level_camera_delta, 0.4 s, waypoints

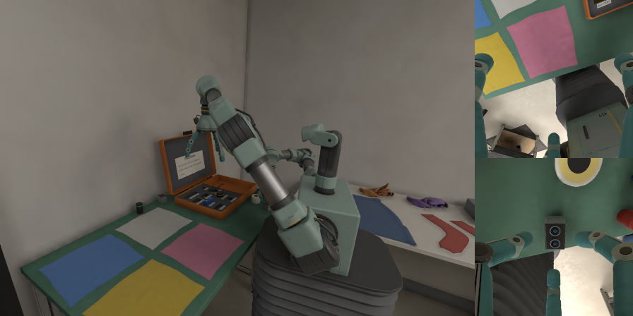R 185 537 1096, -1 100 0, 96 1 28, 57, tips 0 -36 147, 31 18 147, -32 18 146. L -101 225 814, 0 100 0, 32 0 95, 142, tips 0 82 147, 71 -41 147, -71 -41 147. Base. Camera 622, 1 28 96, 100 -4 0

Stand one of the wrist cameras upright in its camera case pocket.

R505544500500498499499t500500500i500500500m500500500 L499500500500500500500 B500500500
